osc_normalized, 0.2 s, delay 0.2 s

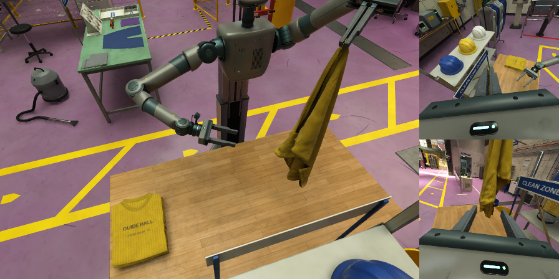R 538 -242 426, 44 88 -17, 89 -45 0, 71. L 695 22 927, 41 -71 -58, -86 -50 0, 5. Base. Camera 1207 -523 1248, -64 15 -75, 28 96 -4

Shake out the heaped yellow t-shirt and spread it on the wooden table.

[0.007, 0.038, -0.085, 0.011, 0.001, -0.011, -0.10, 0.002, -0.001, -0.001, -0.002, -0.012, 0.114, 1.00, 0.000, 0.000, 0.000]
